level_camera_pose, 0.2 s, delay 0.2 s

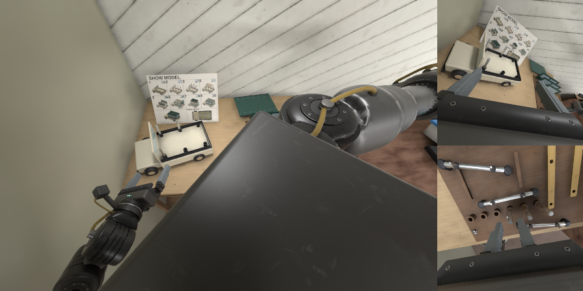R 368 664 367, 1 100 0, 100 -1 7, 30. L -222 469 191, 7 38 92, 93 -36 8, 110. Base. Head -52 57. Camera 786, 0 84 54, 100 0 0
R592666342501600500600499507030 L444617298507538592593464508110 B500500500 E500500

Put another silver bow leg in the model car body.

R592674342500600500600500507030
